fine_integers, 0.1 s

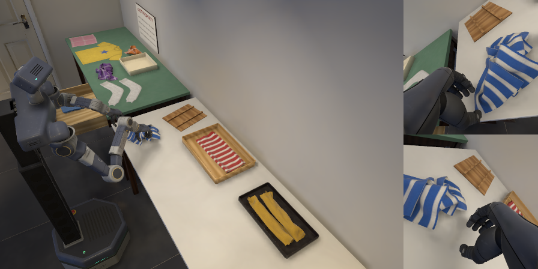R 510 -14 912, 0 0 -100, 93 37 0, 36, tips 15 22 124, 21 72 125, 4 72 125, -13 73 121, -28 74 109. L 421 207 912, 0 0 -100, -95 -31 0, 36, tips 15 -21 124, 21 -73 126, 4 -72 126, -13 -73 122, -28 -75 109. Base. Camera 142 -1398 2159, 38 65 -66, 86 -50 0
51017,-1426,91240,17589,25980,-45,3554,1510,2163,12436,2117,7198,12504,395,7236,12529,-1276,7286,12137,-2787,7433,10920,42092,20736,91208,-25375,18492,-58,3611,1476,-2136,12424,2078,-7256,12586,406,-7238,12557,-1293,-7286,12152,-2753,-7474,10928,0,0,0

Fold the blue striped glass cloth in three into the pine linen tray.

51062,-1610,91202,17607,25999,-24,3565,1522,2189,12438,2112,7168,12501,398,7211,12525,-1273,7242,12134,-2782,7401,10920,42131,20564,91220,-25365,18483,-18,3634,1489,-2114,12426,2075,-7262,12584,409,-7244,12554,-1290,-7292,12149,-2747,-7493,10928,-1232,1589,-12
